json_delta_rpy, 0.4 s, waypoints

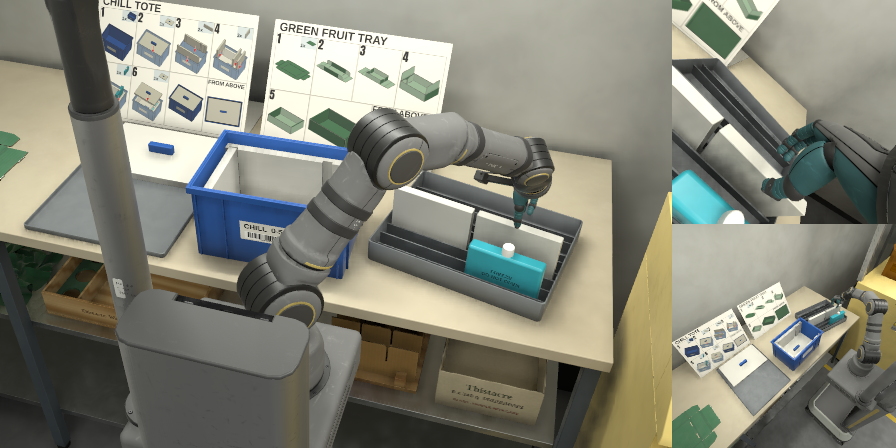R 486 -326 1013, 0 0 -100, 98 -22 0, 36, tips 12 15 105, 18 64 106, 4 63 105. Base. Camera -670 -269 1885, 75 19 -63, 27 -96 2

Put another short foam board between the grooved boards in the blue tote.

{"arm": {"position": {"x": 1.1, "y": 0.7, "z": -29.7}, "rotation": {"roll": -0.3, "pitch": -0.4, "yaw": 0.0}, "thumb": {"thumb_x": 0.2, "thumb_y": 0.2, "thumb_z": 0.4}, "index": {"index_x": 0.0, "index_y": -0.2, "index_z": 0.0}, "middle": {"middle_x": 0.0, "middle_y": -0.1, "middle_z": 0.0}}}
